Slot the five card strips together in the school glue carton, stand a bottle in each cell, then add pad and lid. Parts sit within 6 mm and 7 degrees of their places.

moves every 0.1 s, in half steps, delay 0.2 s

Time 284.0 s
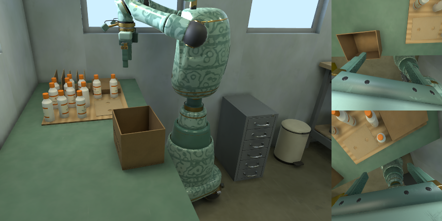C525 R446582618501600500499500600110e461522689 L459572511499600500499500600110e524536484

hold
R502500501 L502500501 B500500503
B501499510
B501498520
B502497530
B503497539
B504496549
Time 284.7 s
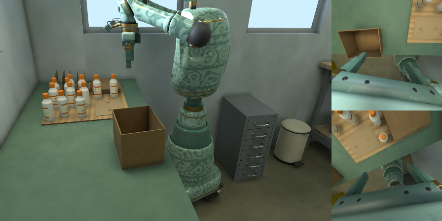C525 R446582614501600500493500600110e457522685 L464572507499600500494500600110e531536484

B504495557
B505495564
R502498501 L502498501 B505494571
B506494576
B506493580
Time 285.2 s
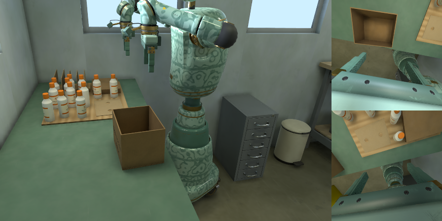C525 R447582597501600500475500597110e446522672 L485572496499600500476500597110e551536485

B506493583
B506493584
B506493583
B506493583
B506494580
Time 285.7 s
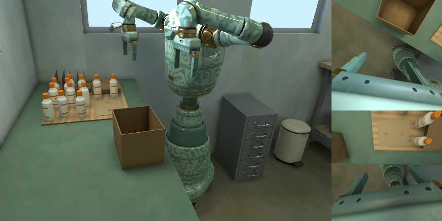C525 R455582572501600501448500585110e433522643 L521572486499600500448499586110e587536494

B506494577
B506494571
B505494565
B504495558
B503496549
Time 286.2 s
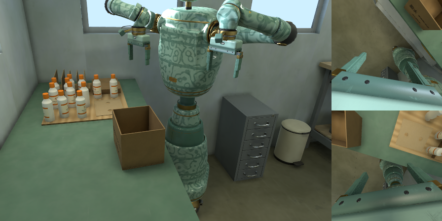C525 R469582551500600501426500568110e428522613 L556572487499600500427499568110e618536513

B503497541
B502497531
B502498521
B501499510
hold
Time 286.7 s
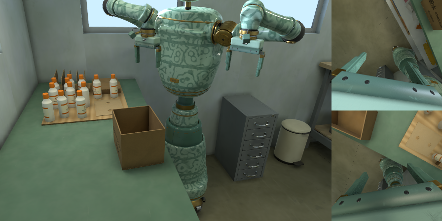C525 R479582541500600501417500555110e429522593 L576572491499600500417499556110e634536530

hold
hold
R500506500 L500504500e499512497
R500518500e499510497 L500518500e497532493
R500534500e498520496 L498534499e497552491
R498546499e496532495 L498548499e497562491
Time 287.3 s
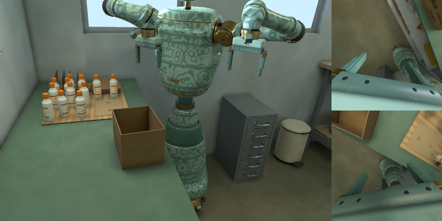C525 R480582541500600501416500555110e429523593 L576572492499600500417500555110e634537530

R498558499e494544491 L498558499e498568492
R500554500501500498500e492544490 L500554500e498566492
R500548500e492544490 L500548500e497562493
R500544500e492542490 L502544501e497558493
R502546501e492542490 L500544500e497556493
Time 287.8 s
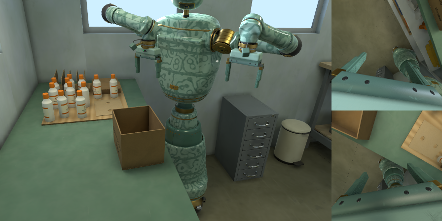C525 R479595541501600501416500555110e428532591 L576585491499600500417500555110e634553528

R501544503e492542490 L499544502e497556493
R501542503e491542492 L501544503e497556493
R501534503499500502500e491538492 L501536503e497554493
R501520503e494524494 L502522504e497540493
hold
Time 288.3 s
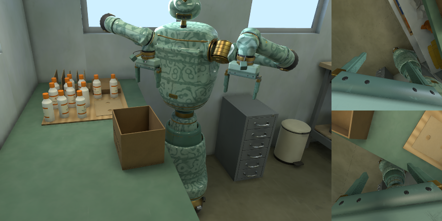C525 R479607541501600501416500555110e426543589 L576597491499600500417500555110e634568527

hold
L501498503
hold
hold
R491500506500504500500
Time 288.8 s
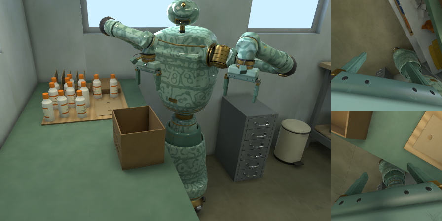C525 R480609541500600501416500555110e425546588 L576599492499600500417499555110e633573526

R480500515500510500494
R458500527500520500500
R438502538500528500494
R424502545500536500500
R418502551500538500495
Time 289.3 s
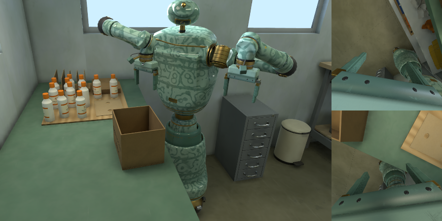C525 R475610544500600501421500561104e421546591 L576599492499600500417499555110e633573526

R417502552500540500500
R417502552500540500494
R417502552502540501500
R417502552502540501495
R415502554502540501500
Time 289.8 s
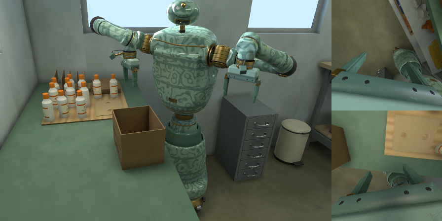C525 R452611558501600500449501586087e404549615 L576599492499600500417499555110e633573526

R414502553502540501494
R414502553502540501500
R417502552500540500494
R417502552502540501500
R415502551502540501495
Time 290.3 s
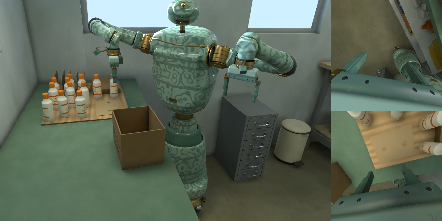C525 R432611570501600500479500598076e398552634 L576599492499600500417499555110e633573526

R415502551502540501500
R414500553501540503494
R414500553501540503500
R414502553502540501495
R414502553502540501500
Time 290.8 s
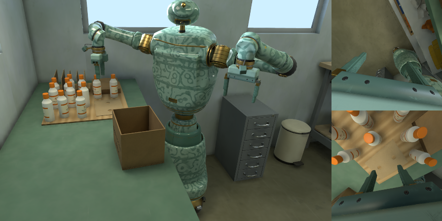C525 R410612583501600500515500599059e397559655 L576599492499600500417499555110e633573526

R414502553502540501494
R414502553502540501500
R414502553502540501494
R415502551501540503500
R414502553501540503495
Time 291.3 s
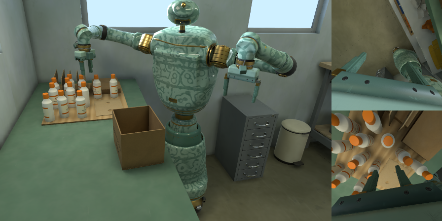C525 R388613597501600500549500587048e399566668 L576599492499600500417499555110e633573526

R415500554502540501500
R415500554502540501494
R415500551502540501500
R415502551501540503495
R415502551501540503500e498490489
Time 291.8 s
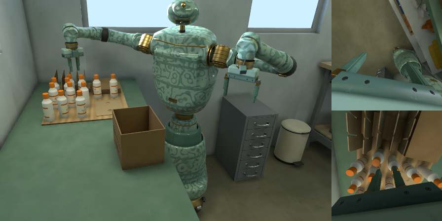C525 R366613610501600500577499564031e400570673 L576599492499600500417499555110e633573526

R419500549501536503497e497486483
R432500541501530503500e493484478
R446504534502526501500
R464512521501518503500
R481522511
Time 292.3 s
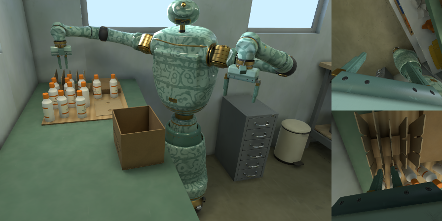C525 R346614622501600500594499535023e399568670 L576600492499600500417499555110e633573526

R492526504
R497522501500500500500
R500516500
R500512500
hold
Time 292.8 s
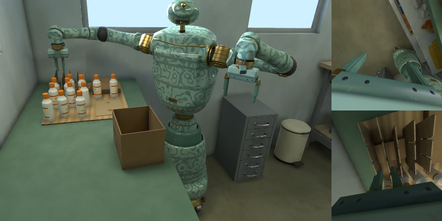C525 R341619625500600500596500528023e399569669 L576599492499600500417499555110e633573526

R499502502
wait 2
R502500501
hold
R500500500
R500506500
R503516499
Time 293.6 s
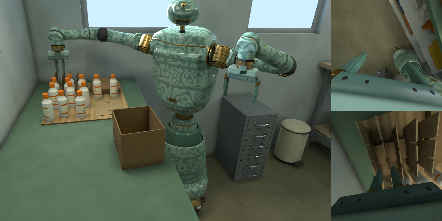C525 R341621625500600500596500528023e399569669 L576599492499600500417499555110e633573526

R504528501
R503536499
R503540499502500501500
R503538499
R503528499
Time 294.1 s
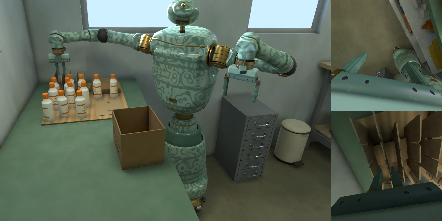C525 R341627625500600500596500528023e399571669 L576599492499600500417499555110e633573526

R502516501
R502506501
hold
hold
R500498500500500500477
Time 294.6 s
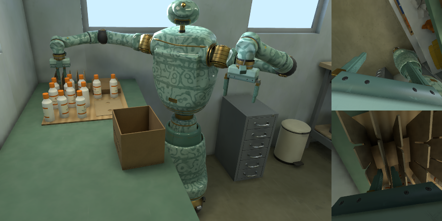C525 R342633625500600501596500528023e398572669 L576599492499600500417499555110e633573526

hold
hold
hold
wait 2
R500488500
R500472500
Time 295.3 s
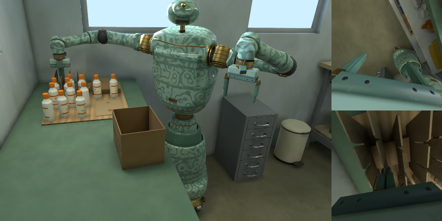C525 R341633625500600501596500528002e398572669 L576599492499600500417499555110e633573526

R501448498
R504432493
R511420473
R518416452
R522414435
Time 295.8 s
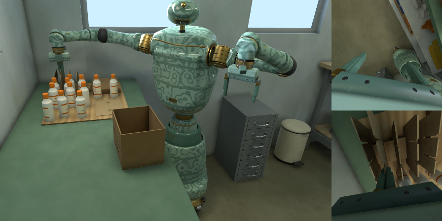C525 R342622624500600500596500528002e399570669 L576599492499600500417500555110e633573526

R524416429
R524416429
R526418429e501448445
R534424424498500499500e504448445
R542434420
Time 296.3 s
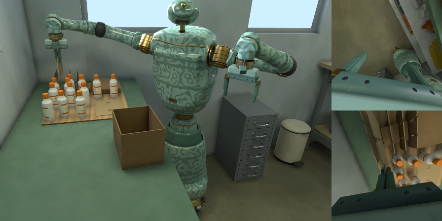C525 R347600607500600501596500528002e397560659 L576599492499600500417500555110e633573526

R558456418500504500500
R569478416
R576492419498504499500
R579496418498504499500
R578498420498506499500
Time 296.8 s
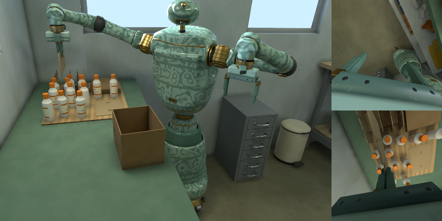C525 R362588585500600501597500526002e398551646 L576600492499600500417500555110e633573526

R579498418
R579498418498504499500
R579498418498506499500
R578498420
R579498418500504500500
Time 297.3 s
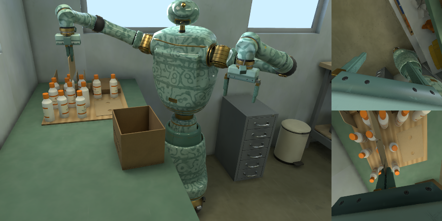C525 R382587564500600501598500521002e399549634 L576599492499600500417500555110e633573526

R579498418499504502500
R579496418497506501500
R578498420
R576498419498504499500
R579498418500504500500
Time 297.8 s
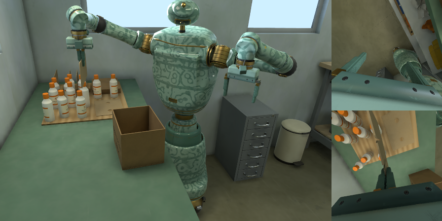C525 R403587543500600501599500517002e405547615 L576600492499600500417500555110e633573526

R578496420500506500500
R576498423497506501500
R570498429497504501500
R557498440
R544498453497502501500
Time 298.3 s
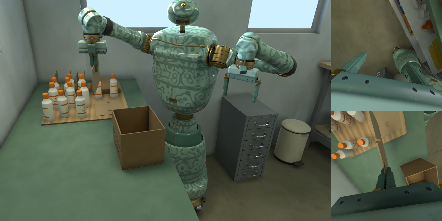C525 R423587522500600501599500512002e418546594 L576600492499600500417500555110e633573526

R526506472
R512514486
R502516497
R500510500
R499504502
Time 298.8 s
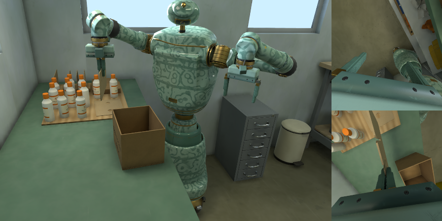C525 R432589513500600500599500511002e429548584 L576599492499600500417500555110e633573526

R499502502
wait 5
R502498501
hold
hold
hold
B501501502
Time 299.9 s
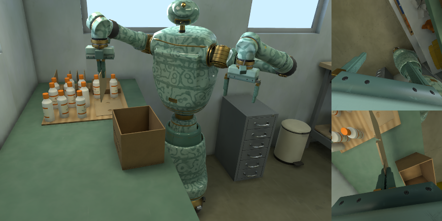C525 R432590513500600500599500511002e428549584 L576600492499600500417499555110e633573526

B504504507
B509509514
B514515521
B518519527
R503500499502500501500 B520521531
R502498501 B521523534
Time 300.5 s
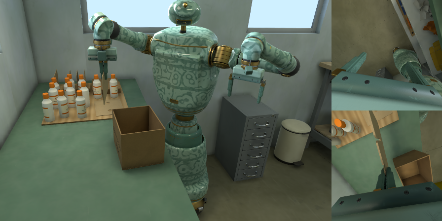C525 R437590505500600499599500515002e431549575 L582599489499600500415500552110e638573525

B522524534
B522523533
B520521531
B517518526
B513514520
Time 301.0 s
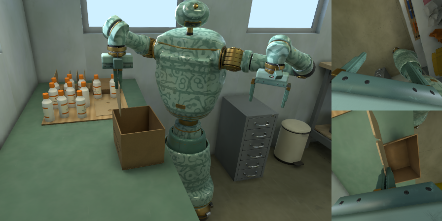C525 R457590478500600500596500527002e442548548 L602600479499600500409499542110e654573523

B508508512
hold
hold
hold
hold
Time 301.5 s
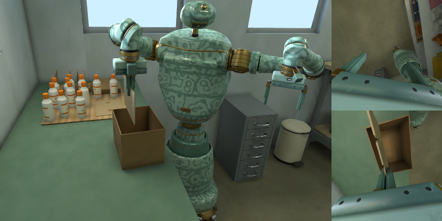C525 R468590465499600500595500532002e449548534 L613600476499600500407499536110e662573522

hold
hold
hold
hold
hold
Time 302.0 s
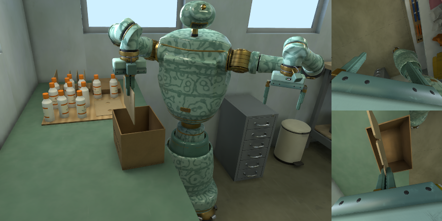C525 R468590465500600500595500532002e449548534 L613600476499600500407499536110e662573522

R502508501
R503518502
R503528502501498498500
R506530502
R504526501
R502520501
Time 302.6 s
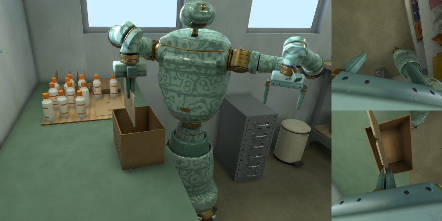C525 R468593466500600500594500533002e448550534 L613600476499600500407499536110e662573522

R501514503
R501514503
R500518500
R500524500
R499534502
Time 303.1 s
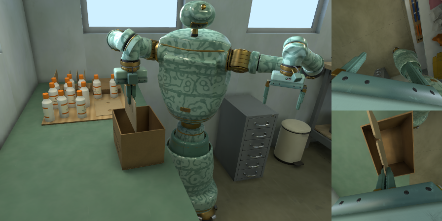C525 R469599466500600500594500533002e446553534 L613599476499600500407499536110e662573522

R499544502
R499550502
R502552501
R502552501
R500552500
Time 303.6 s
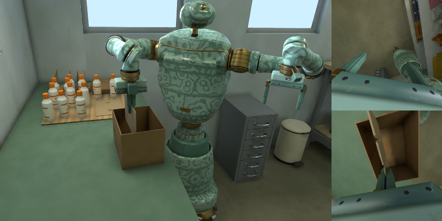C525 R469610466500600501594499533002e443561533 L613600476499600500407499536110e662573522

R499550502500500500500
R499552502
R500552500
R500548500
R502542501
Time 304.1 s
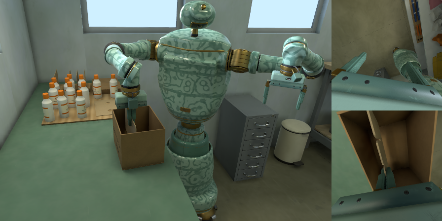C525 R469623466500600501594499533002e442567533 L613600476499600500407499536110e662573522

R501534503
R499524502
R499514502
R500506500
R500504500502500501510
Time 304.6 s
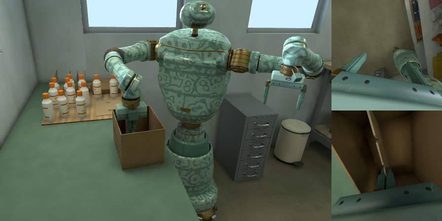C525 R469633466501600501594499533002e441573532 L613600476499600500407499536110e662573522

R500500500502500501507
R502500501500500500500
hold
R499498502
R499496502
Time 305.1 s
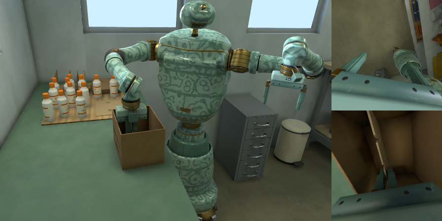C525 R469635466500600501594499533008e442574532 L613600476499600500407499536110e662573522

R500494500
R500490500
R502488501
R501488503
R501488503
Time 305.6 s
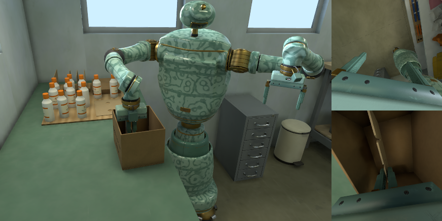C525 R469634466500600501594499533008e442573532 L613600476499600500407499536110e662573522

R499488502
R500486500
R500488500
R502488501
R499490502
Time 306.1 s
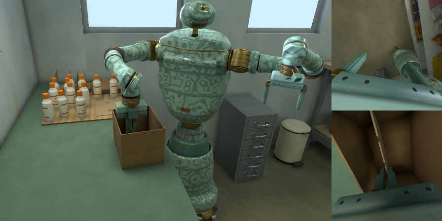C525 R469631466500600501594499533008e442571532 L613600476499600500407499536110e662573522

R499492502
hold
hold
hold
R502500501500500500507
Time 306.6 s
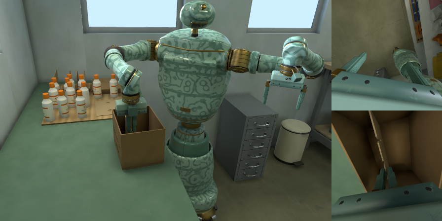C525 R469629466500600501594499533008e442570533 L613600476499600500407499536110e662573522

hold
hold
hold
R499498502
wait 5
R500490500
R500482500
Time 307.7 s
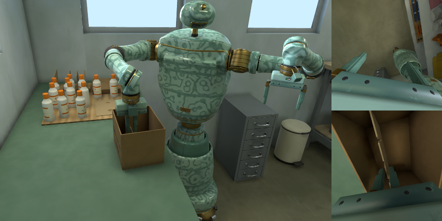C525 R469629466500600501594499533015e442570533 L613600476499600500407499536110e662573522

R502470501
R502460501500500500505
R502446501
R499438502
R499440502
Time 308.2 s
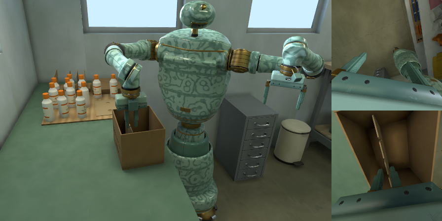C525 R469622466500600501594499533020e442567533 L613600476499600500407499536110e662573522

R499450502
R502466501
R500480500
R500490500
hold
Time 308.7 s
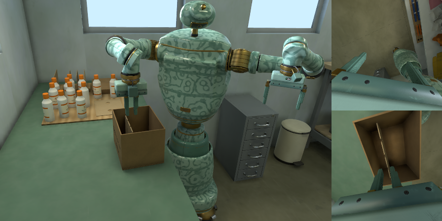C525 R469609466500600501594499533020e444558533 L613600476499600500407499536110e662573522

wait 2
B498498497
B491491486
B481481473
B471473461
B466468453
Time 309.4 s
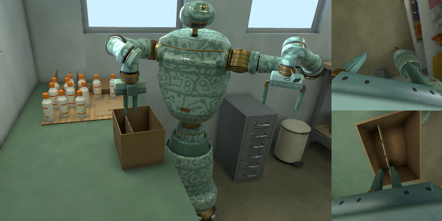C525 R467609468500600502595500532020e443558537 L611600476499600500407499538110e659573522

B465468451
B468470455
R503500499 B474476464
B484484477
hold
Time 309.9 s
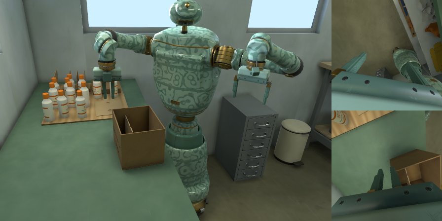C525 R439609504501600501599499516020e426558574 L582599489499600500414500552110e638573526

hold
hold
hold
hold
hold
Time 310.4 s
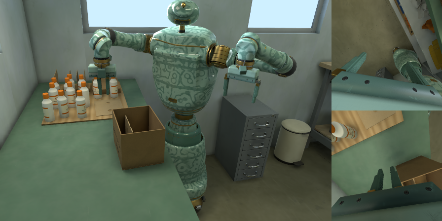C525 R433609512500600501599499512020e423558584 L576600492499600500416499555110e633573527

hold
R492500509
R479498524
R461500544500498500500
R445502560
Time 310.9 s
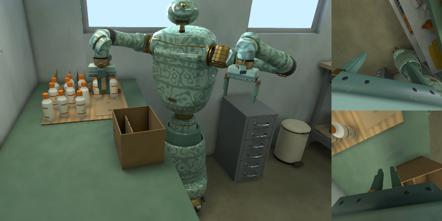C525 R433609513500600501599499513020e423558585 L576600492499600500416499555110e633573527

R431502574500498500500
R424502581500496500500
R422502583
R421504584
R421504584501496498500
